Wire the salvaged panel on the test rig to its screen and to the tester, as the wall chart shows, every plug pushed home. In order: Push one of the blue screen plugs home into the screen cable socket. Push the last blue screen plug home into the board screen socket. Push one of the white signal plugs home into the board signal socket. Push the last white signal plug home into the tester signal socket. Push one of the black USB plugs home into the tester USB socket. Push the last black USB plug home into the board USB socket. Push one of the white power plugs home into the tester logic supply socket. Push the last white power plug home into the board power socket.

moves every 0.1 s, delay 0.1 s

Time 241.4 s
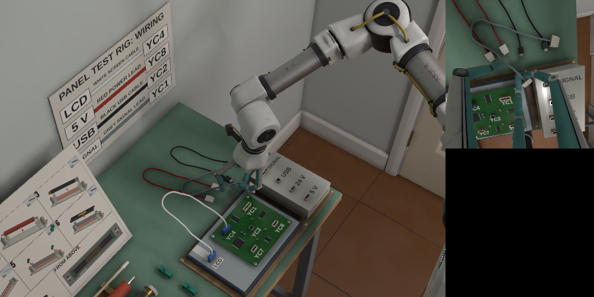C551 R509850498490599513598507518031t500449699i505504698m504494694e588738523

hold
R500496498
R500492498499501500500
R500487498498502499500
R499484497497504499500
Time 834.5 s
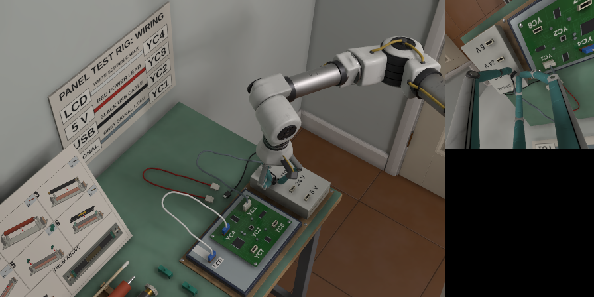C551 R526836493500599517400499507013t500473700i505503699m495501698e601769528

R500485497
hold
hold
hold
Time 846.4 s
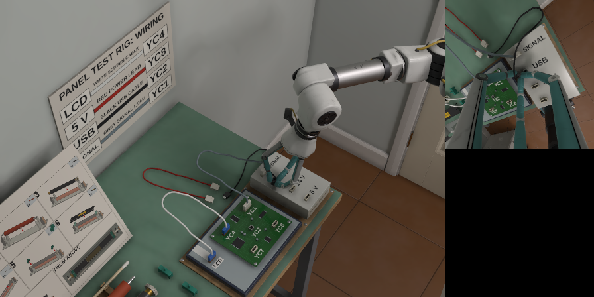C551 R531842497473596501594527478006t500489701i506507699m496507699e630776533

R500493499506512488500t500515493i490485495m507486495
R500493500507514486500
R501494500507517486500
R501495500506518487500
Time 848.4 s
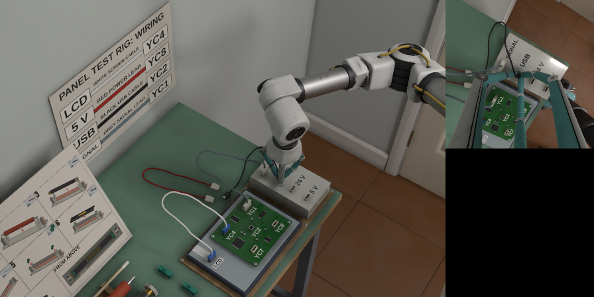C551 R533840499503597523577512438005t500488700i505505700m496505699e606775528

hold
hold
hold
hold
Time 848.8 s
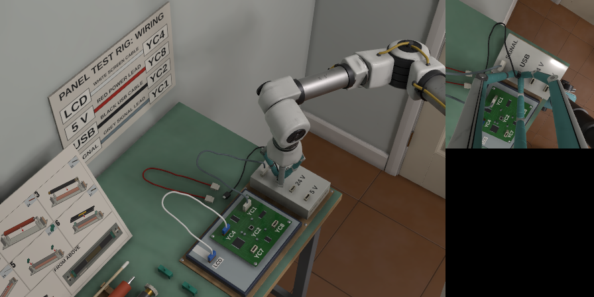C551 R533840499504597523577512438005t500488700i505505700m496505699e606773529

hold
R500500499
hold
hold
hold
R501499498
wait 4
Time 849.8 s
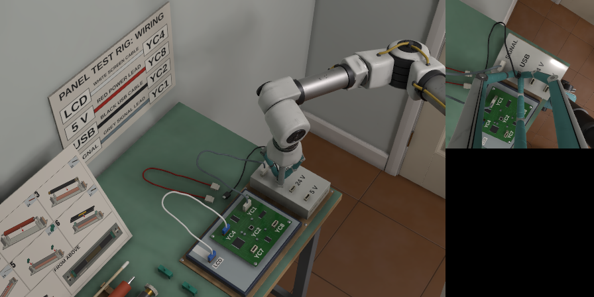C551 R533840499504597523577512438005t500488700i505505700m496505699e606773529

hold
R500500499
hold
hold
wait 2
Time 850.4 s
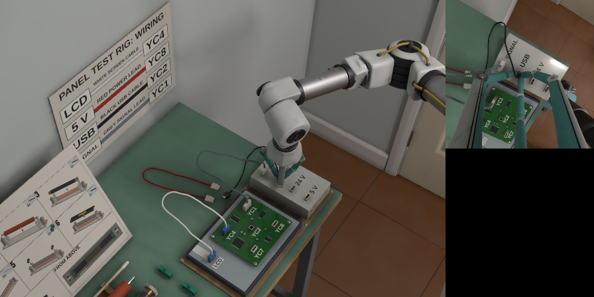C551 R533841499504597523577512438005t500488700i505505699m496505699e606773529

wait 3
R501500498
R501500497
hold
R501500496t500502499i496494497m502494498
Rt500503498i494492495m503491497
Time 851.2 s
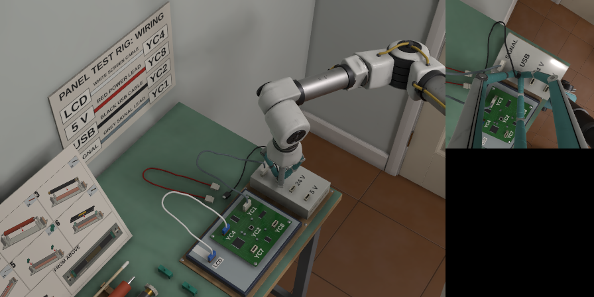C551 R533841498503597524577512438005t500488700i505505699m496505699e606773529

Rt500506497i492490493m504488496
R500499497t500511496i490490493m506488495
Rt500516495i489490494m508489495
Rt500522493i489491495m510491495
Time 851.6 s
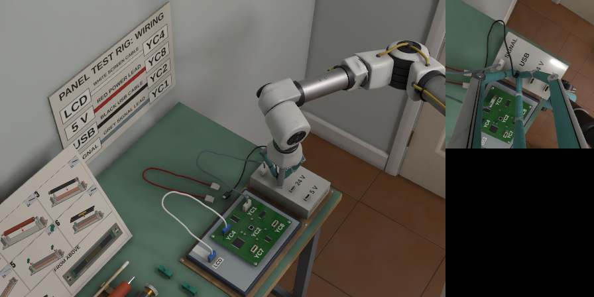C551 R534841498504597523577512438005t500483700i504501697m495500698e605774528

hold
hold
Rt500507498i499499501m504500499
Rt500511498i498498502m506500499
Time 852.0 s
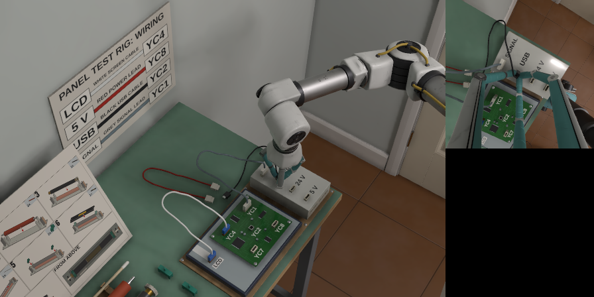C551 R533841498503597523577512438004t500485700i504503697m495502698e605774528

Rt500514497i497497502m508499499
Rt500517496i494493499m509496497
Rt500517495i491489496m509491496
Rt500517494i489485492m509485494
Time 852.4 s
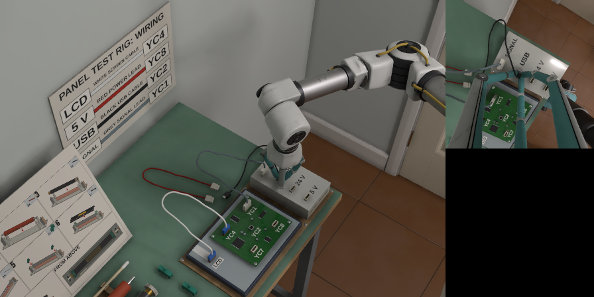C551 R533841498503597524577512438006t500489700i506506701m497507700e605773528

hold
hold
Rt500502498i496494495m501493497
Rt500503497i494492493m501490496
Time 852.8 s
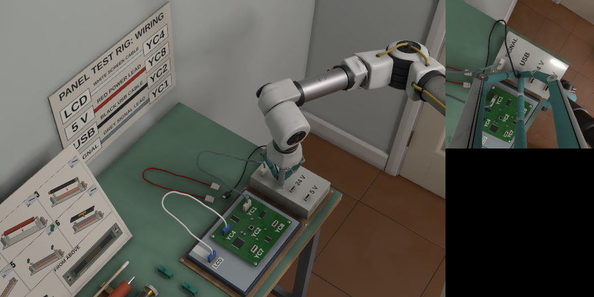C551 R533841498503597524577512438004t500488701i506504700m497505699e605774528

Rt500506496i492492493m502488495
R501499499t500511495i490491493m504488495
Rt500517495i489492495m506490496
R501498499499500500500t500522495i489492497m509492497
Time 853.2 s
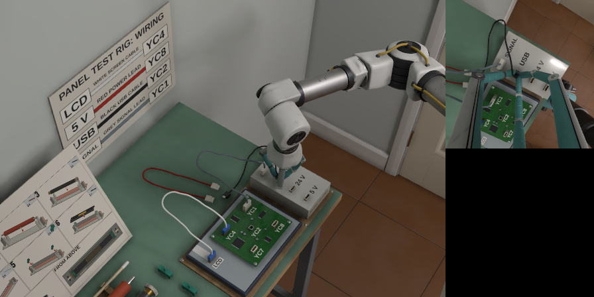C551 R533841498504597523577512438005t500483699i503501696m494500697e605774528

R500498500496500500500
R500498502493500500500
R500499503491500500500t500506498i501498500m506500499
R501500503491500499500t500509497i501496500m509499498
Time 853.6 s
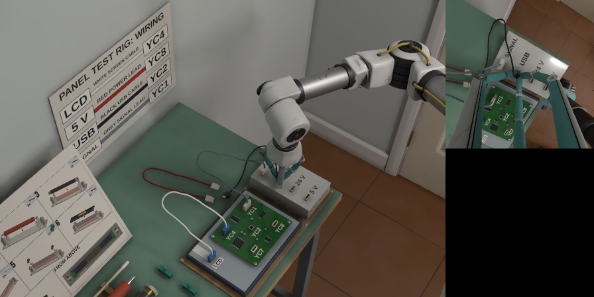C551 R533841498503598519577510437004t500486701i502504698m494502699e608774529

R501500503490500499500t500512496i501493500m512498497
R500500502491499499500t500514495i498490498m513495496
Rt500516494i494488496m512491495
R501500501t500517494i488487493m508487495
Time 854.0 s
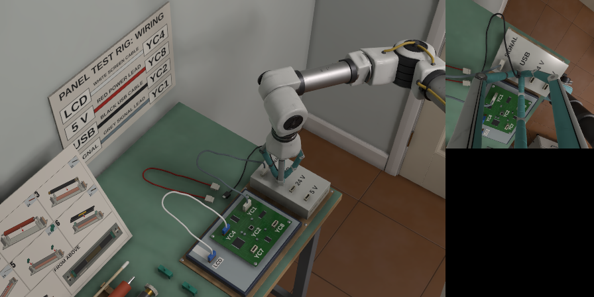C551 R533841498504599509578503437006t500487700i509503700m500506698e610774530

hold
R501500499
Rt500503500i490498496m497496499
Rt500504500i486497494
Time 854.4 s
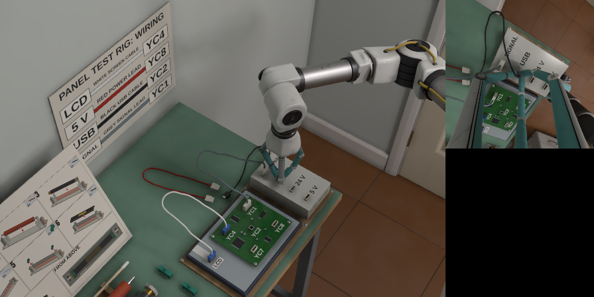C551 R533841499504600508578502437005t500487700i508503700m500506698e611774530

Rt500506500i481496492
Rt500510498i480494491
Rt500513496i493496497m503497499
Rt500515494i500496500
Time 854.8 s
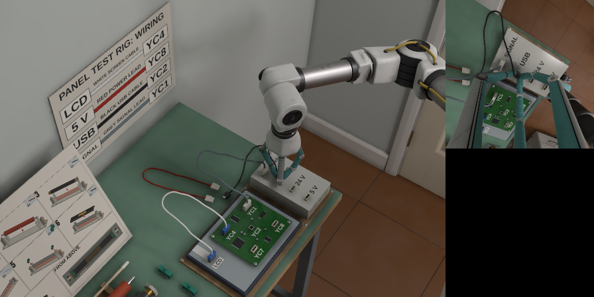C551 R533841499504600508578502437006t500486701i499505697m491504699e611774530

R501501498t500517493i503496501
R501502498t500517492i505491501
Ri505485500m508493497
Ri504479498m511487495
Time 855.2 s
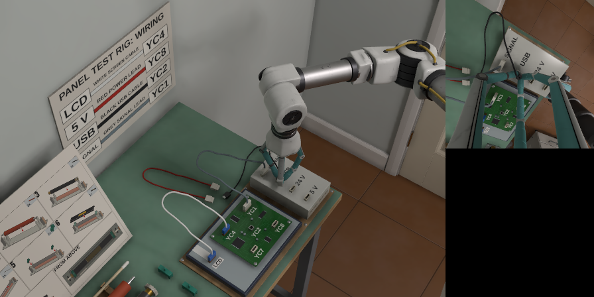C551 R533841499504600508578502437007t500491698i503508699m493508700e611774530

Rt500513496i501476495m514481492
R500501499t500513497i496474492m514477490
Rt500515498i492474490m513474489
hold
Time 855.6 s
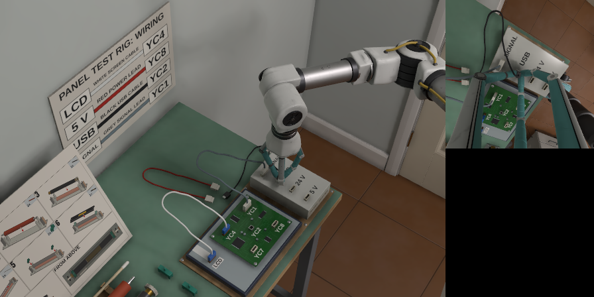C551 R533841498504600508578502437006t500484701i509498699m501502697e611774530

hold
hold
R500503501
R500504500t500514494i486516500m485509506
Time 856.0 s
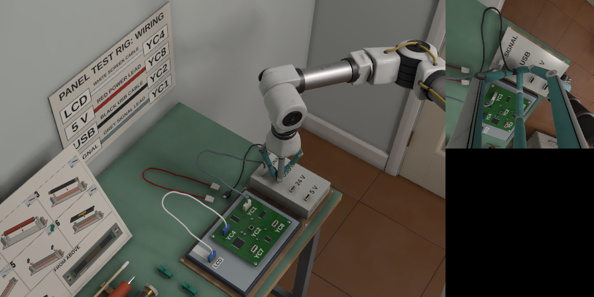C551 R533841498504600507578502437016t500480703i512491697m507496694e611774530

R500505500t500519493i484515500m476514509
R500506500t500521492i481513499m475513509
R501505498t500522491i479509495m494500502
R502505496500500500500i485498494m508494497
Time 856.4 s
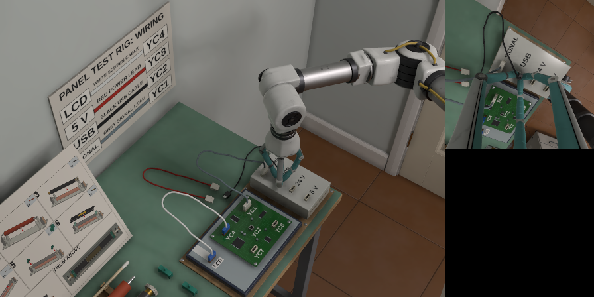C551 R533843499504600508578502437012t500492698i499511699m484510702e611775530

Rt500512496i494487494m512493496
Rt500491505i513484501m513494496
Rt500487507i516485501m521492492
R503503497t500488506i520487502m527491489
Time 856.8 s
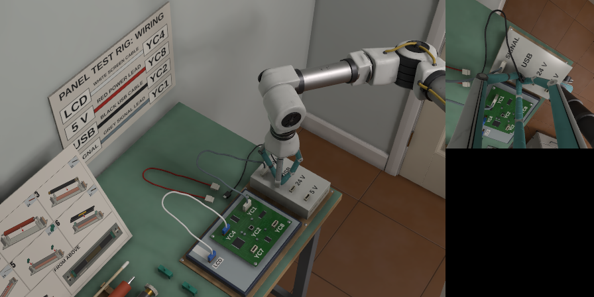C551 R533843499503600508578502437007t500489699i497508697m490502700e611775530

Rt500492504i518486500
Rt500501501i512486500
Rt500507497i498498500
Rt500512494i488507500
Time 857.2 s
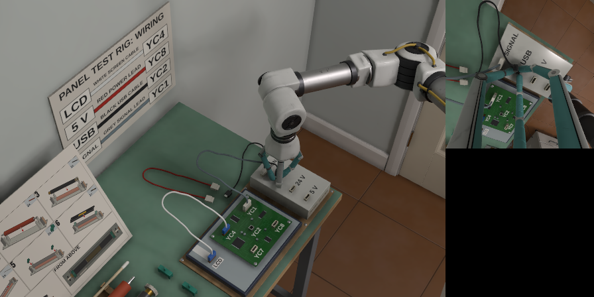C551 R533844497504600507578502437015t500481704i518490698m499500697e611776530

Rt500511494i480513499
Rt500513493i477511497
Rt500514493i473508495
Rt500512495i482502495
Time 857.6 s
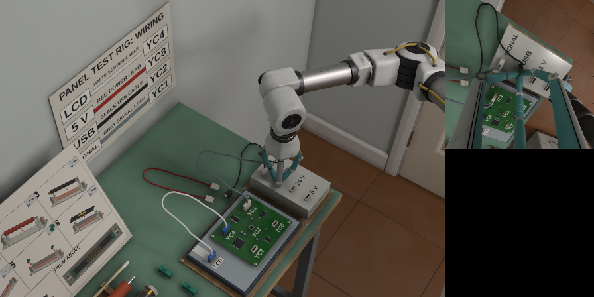C551 R533844498503600507578502437002t500490698i502508699m497501698e611775530

Rt500512497i500492498
Rt500511500i507489500
Rt500510501i508488500
Rt500509501
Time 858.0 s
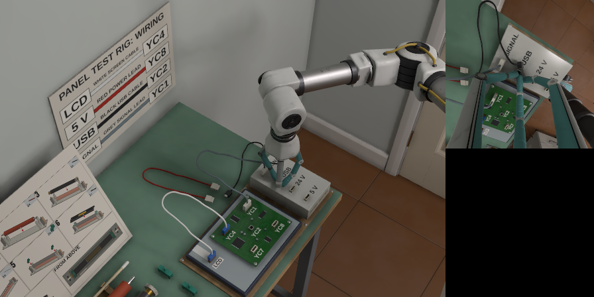C551 R532843498503600507578502437003t500491699i500511699m498502698e611775530

Rt500506501i500492498
Rt500502500
Rt500498498i498496498
Rt500495496i499497499
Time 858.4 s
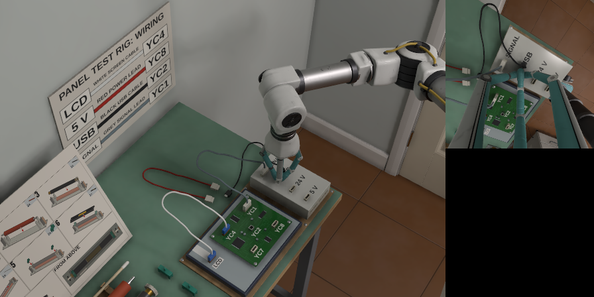C551 R532843499503600508578503437007t500493701i504504698m515493689e611775530

Rt500491496
Rt500492497
Rt500498501i502497501
Rt500504503i503497502
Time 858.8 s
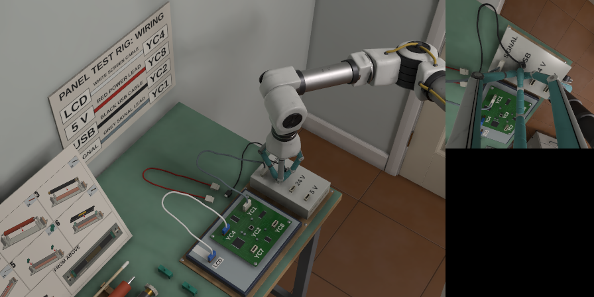C551 R533844499504600508578502437012t500484696i502502697m516492689e611775530

Rt500498503i514506503m480511508
Ri520510503m478512509
Rm477512509
Rt500499500i506503501m487507505
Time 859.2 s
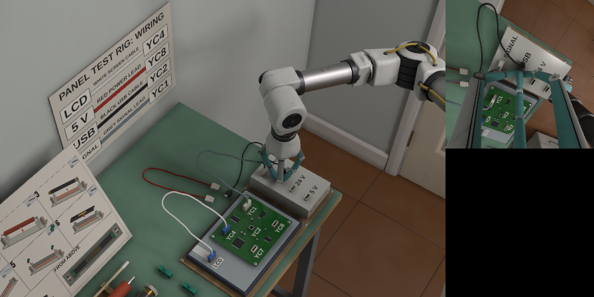C551 R533844499504600508578502437012t500482699i516509700m500501695e611775530

Ri494498500m480510507
Ri491496499m475513507
Ri492497499m473514507
Ri496498499m485508503
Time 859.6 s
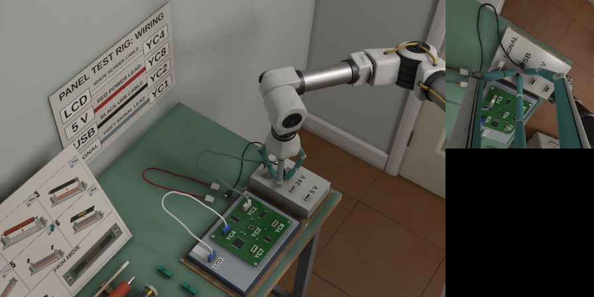C551 R533844499504600508578502437025t500482699i513509700m480511702e611775530

Rm504498500
Rm508496499
Rm507497499
hold
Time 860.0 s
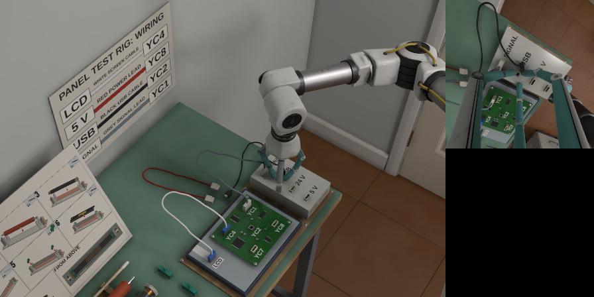C551 R533844499504600508578502437022t500482699i511507699m482510701e611775530

Rm501500500
Rm501499500
hold
Ri500499500
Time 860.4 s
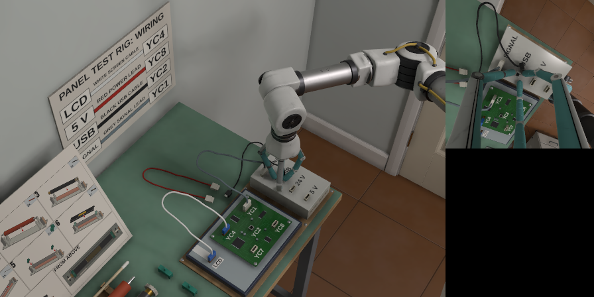C551 R533844499504600508578502437020t500482699i511507699m484509701e611775530

Rm501500500
R501498499
hold
hold
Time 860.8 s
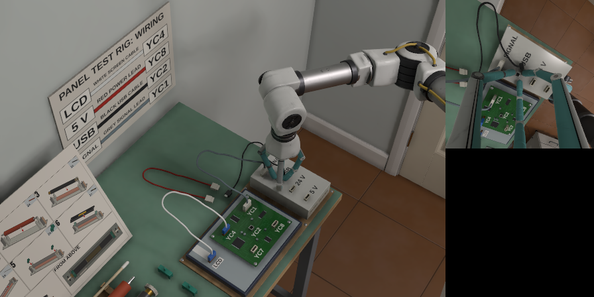C551 R533844499504600508578502437019t500482699i511507699m485509701e611775530

R500494498
R500491498
R500487498
R501487498
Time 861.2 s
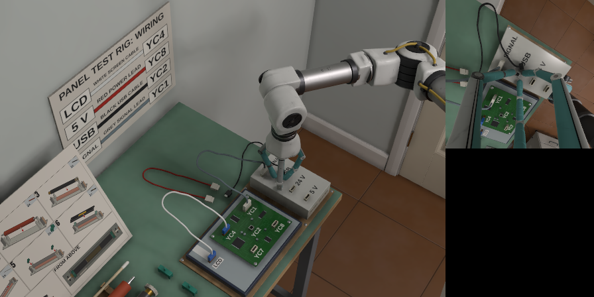C551 R533843499504600508578502437019t500482699i511507699m485509701e611775530

R500490499
R500494499
hold
hold
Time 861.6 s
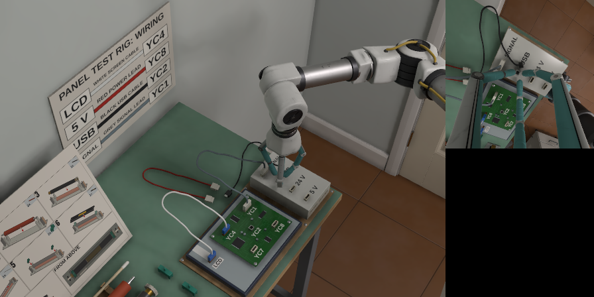C551 R533840499504600508578502437019t500482699i511507699m485509701e611774530

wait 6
Rt500496500i499499500m504498499
Rm505497499
hold
hold
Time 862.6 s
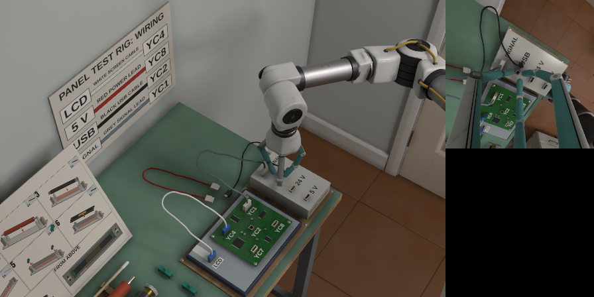C551 R533840499504600508578502437018t500478700i510506699m490506700e611774530

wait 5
R501495499
R501492499
R501488499500499500500
R501487500499497500500
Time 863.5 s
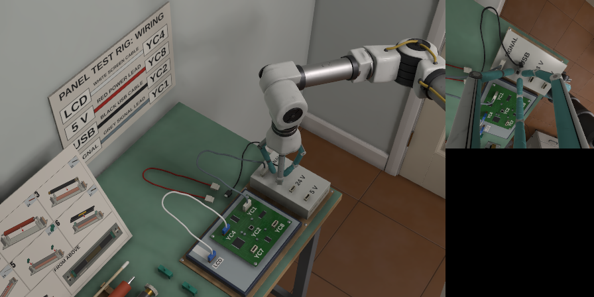C551 R533838499504600508578502437017t500478700i510506699m490506700e611773530

R502489502497491500500
R503491505494485501500
R504494507492480501500
R505496509491478501500
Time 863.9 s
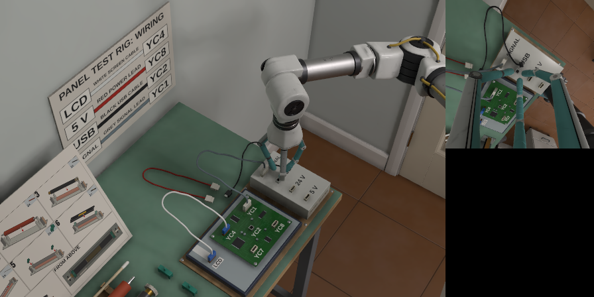C551 R534836500502600503585500447017t500478700i510506699m490506700e614772531

R505497509490476501500
R505497509490476501500
R504497509490476501500
R504497509491476501500
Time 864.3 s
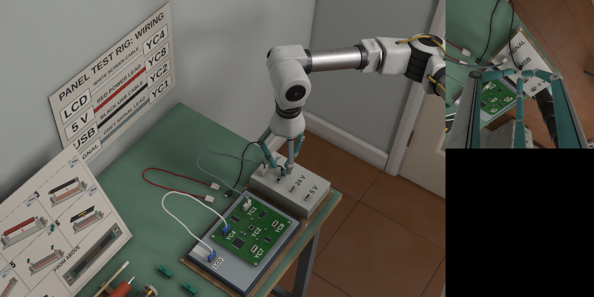C551 R535835502502600493596496471017t500478700i510506699m490506700e619772532

R504497509491477501500
R504498508491477502500
R503500506492481501500
R503503504494485501500
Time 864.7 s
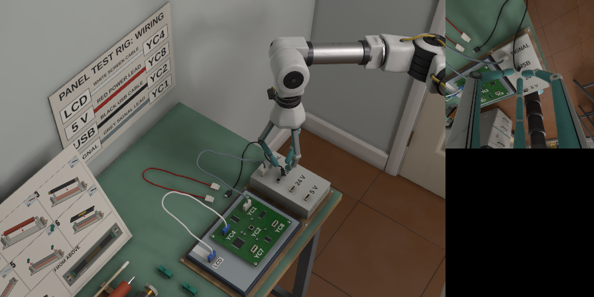C551 R536835505503599484600496496017t500478700i510506699m490506700e621772533

R502507501
R502510498
R501512497
R501512497
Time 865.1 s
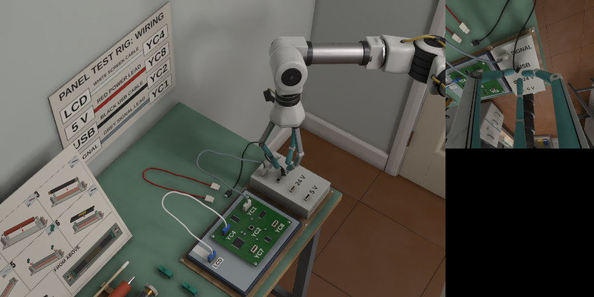C551 R537837505504598481600496503017t500478699i510506699m490506700e622774533

R500511497500501500500
R501509498
R500506499500502500500
R499504500
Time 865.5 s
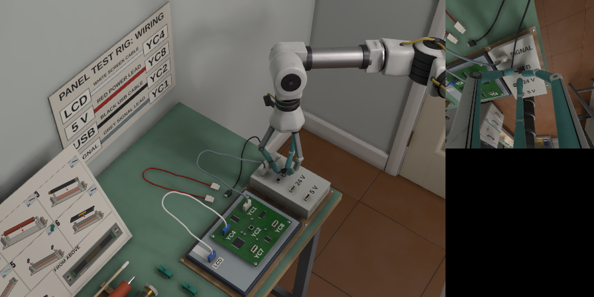C551 R537841505504598481600496503017t500478699i510506699m490506700e622775532

R499502500500502500500
R499501500i499500501
hold
Ri499499502
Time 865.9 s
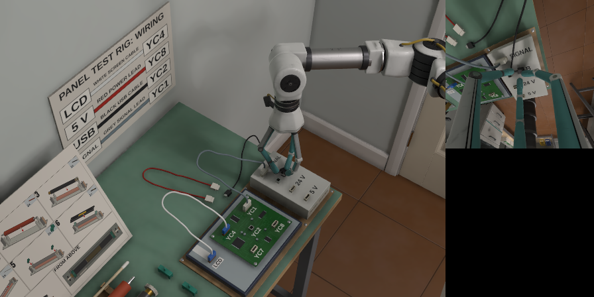C551 R537842505504598481600496501017t500478699i509506700m490506700e622775532

Ri500499501
Ri502500501
Ri503501500
Ri504502499
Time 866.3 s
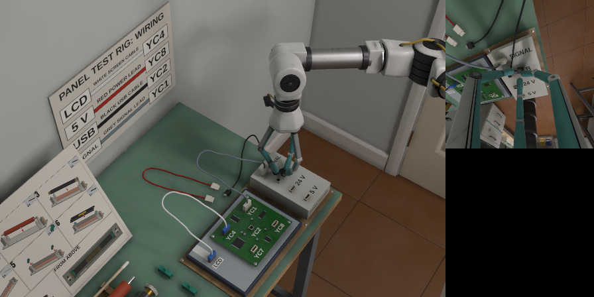C551 R537842505504598481600496501017t500478699i509505700m490506700e622775532

Ri504502498
hold
Ri502501500
Ri499499501
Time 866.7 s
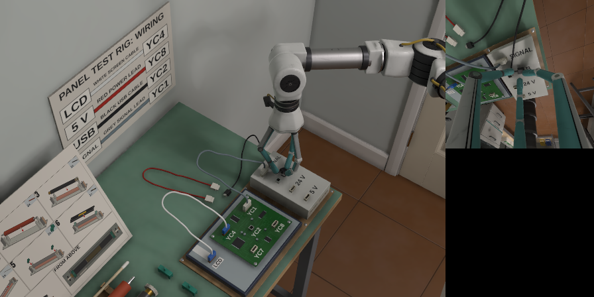C551 R537842505504598481600496501019t500478699i512507698m490506700e622775532

Ri497499501
Ri495498501
Ri494497501
Ri495497501
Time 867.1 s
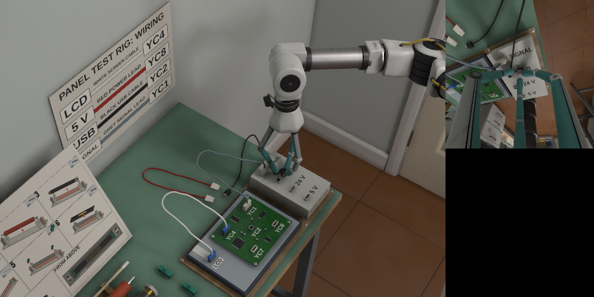C551 R537842505504598481600496501016t500478699i508505700m490506700e622775532

hold
Ri502500500
Ri507501500
Ri511503499
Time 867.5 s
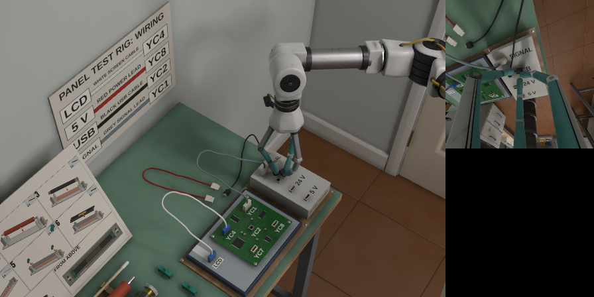C551 R537842505504598481600496501015t500478699i507504700m490506700e622775532

Ri512504499
Ri510505499
Ri500501500
Ri494499501
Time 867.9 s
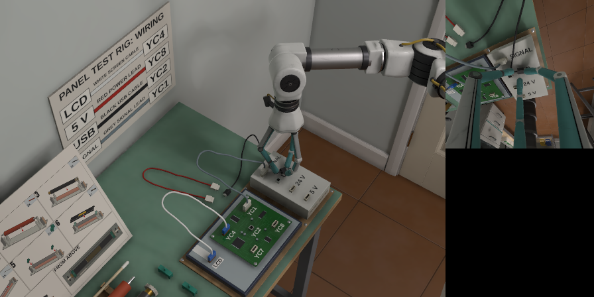C551 R537842505504598481600496501023t500478699i518508699m490506700e622775532

Ri492497501
hold
Ri497499500
hold
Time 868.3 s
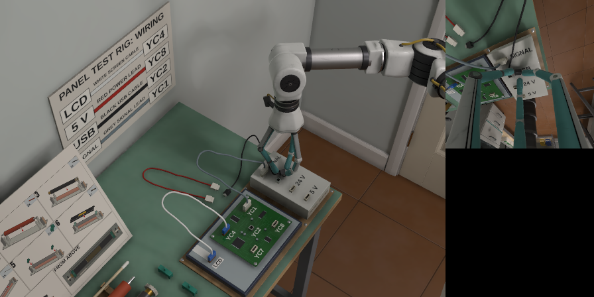C551 R537842505504598481600496501018t500478699i510506700m490506700e622775532

Ri499500500
hold
hold
R500497498
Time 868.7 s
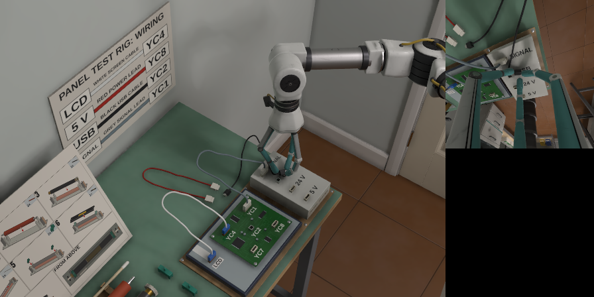C551 R537842505504598481600496501017t500478699i510506700m490506700e622775532

R500494498
R500491498
R500489499
R500488499
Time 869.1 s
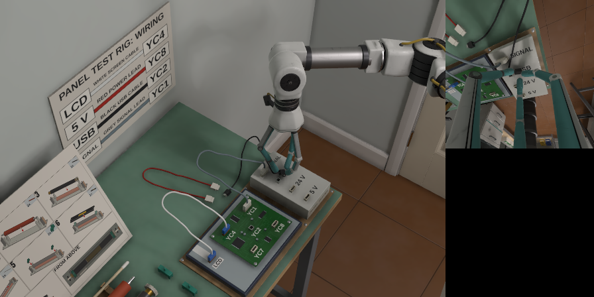C551 R536840505504598481600496501017t500478699i510506700m490506700e621775532

R501488499
R501490498
R501492498
hold
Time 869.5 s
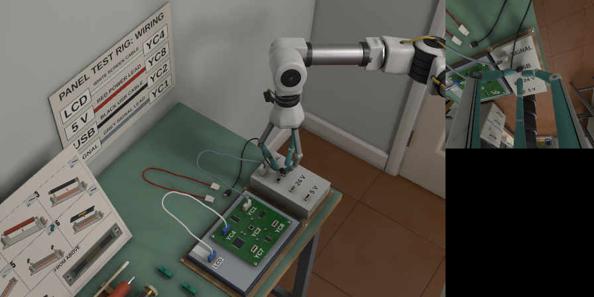C551 R537837505504598481600496501017t500478699i510506700m490506700e621774533

hold
hold
hold
hold
